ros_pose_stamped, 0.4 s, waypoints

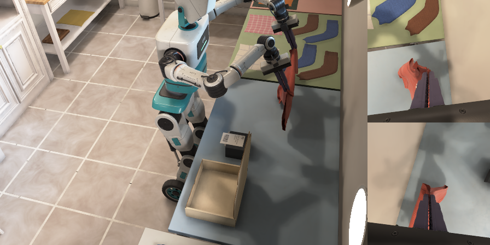R 592 -152 323, 44 1 -90, -88 -20 -43, 4. L 587 209 324, 44 1 -90, 90 1 44, 4. Base. Camera 642 -1583 1452, -27 67 -69, 95 32 -7
right_pose: {position: {x: 0.5923, y: -0.1523, z: 0.3226}, orientation: {x: -0.757, y: 0.614, z: -0.172, w: 0.145}}
right_gripper: {position: 0.0035}
left_pose: {position: {x: 0.5866, y: 0.2088, z: 0.3243}, orientation: {x: 0.683, y: 0.695, z: 0.160, w: 0.155}}
left_gripper: {position: 0.0039}
base: {forward: 0.0000, left: 0.0000, turn_left: 0.000}

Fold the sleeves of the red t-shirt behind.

right_pose: {position: {x: 0.6253, y: -0.1518, z: 0.3551}, orientation: {x: -0.753, y: 0.606, z: -0.199, w: 0.163}}
right_gripper: {position: 0.0059}
left_pose: {position: {x: 0.6184, y: 0.2104, z: 0.3561}, orientation: {x: 0.676, y: 0.691, z: 0.182, w: 0.177}}
left_gripper: {position: 0.0052}
base: {forward: 0.0000, left: -0.0001, turn_left: 0.000}
